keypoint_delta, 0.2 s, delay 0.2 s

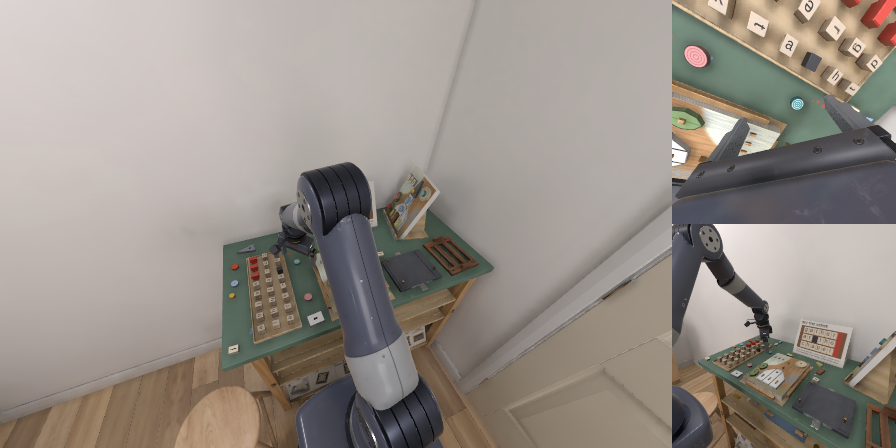R -137 631 542, -6 99 13, -92 -11 39, 110. Base. Camera 702, 0 65 76, 100 0 0

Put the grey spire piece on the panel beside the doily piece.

R427501524501499549483497476 B500500500
